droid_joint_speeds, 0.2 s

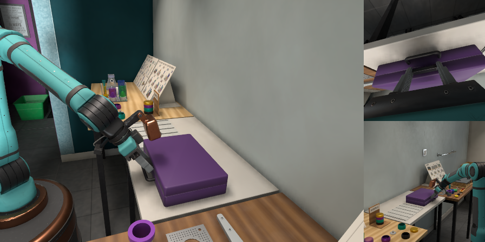R joints 69 4 111 36 45 -67, 395 -619 58, 53 -23 -81, 40 92 0, 60. Camera 43 -1137 452, 65 67 -37, 72 -69 4

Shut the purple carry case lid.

[0.00, -0.01, 0.00, -0.01, -0.01, 0.01, 0.27]
